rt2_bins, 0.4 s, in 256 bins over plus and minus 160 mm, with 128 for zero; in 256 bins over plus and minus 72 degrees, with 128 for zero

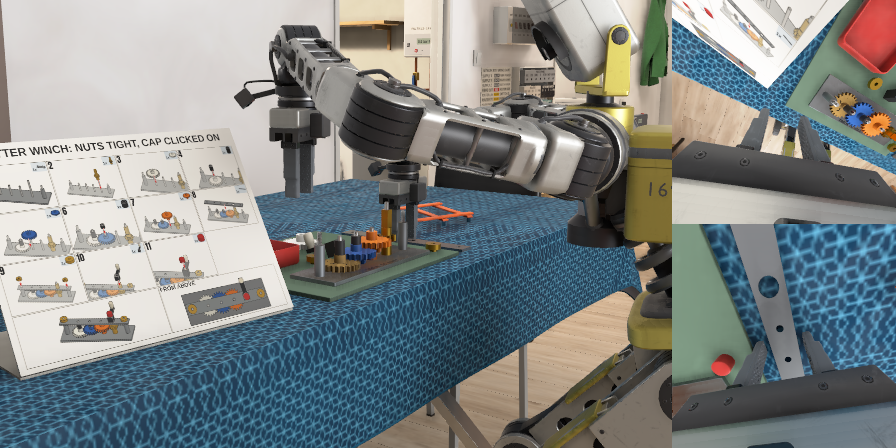R 445 -235 12, 0 0 -100, -22 -97 0, 51. L 440 257 180, 1 0 -100, 4 -100 0, 41. Base. Camera -129 1415 367, 40 -90 -19, -92 -40 0

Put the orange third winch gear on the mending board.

0 127 128 136 128 128 128 138 128 128 128 128 128 128 160 128 128 128
